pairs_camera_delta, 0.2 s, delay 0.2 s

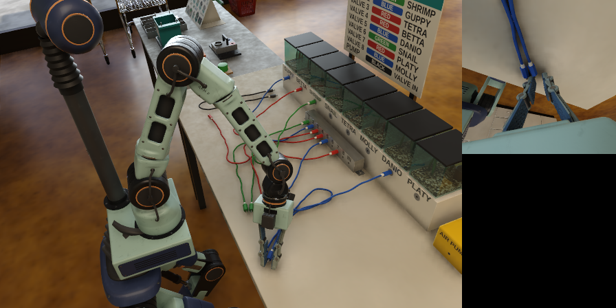R 107 294 1058, -3 93 36, 92 16 -35, 19. Base. Camera 929, -10 -77 -63

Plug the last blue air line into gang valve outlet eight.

position x=+2 y=+0 z=-2
